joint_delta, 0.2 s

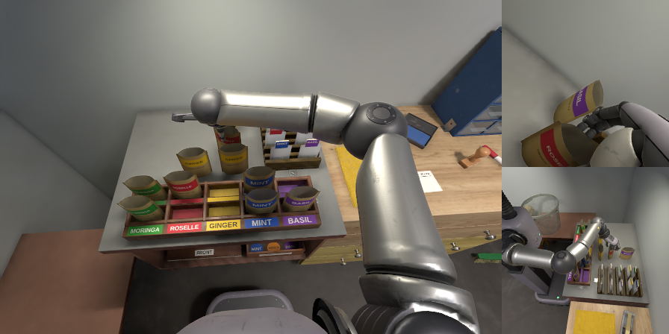R joints 95 17 80 88 -122 -83 96, 564 31 102, 0 0 -100, 94 -34 0, 44, tips 13 10 105, 20 67 105, 5 67 105, -8 34 55. Torso joints 790. Base. Head -4 57. Camera 121 -6 589, 54 -4 -84, -7 -100 0

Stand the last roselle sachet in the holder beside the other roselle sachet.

R498500497501498506499492t500504500i500495500m500495500r500500499 B500500500
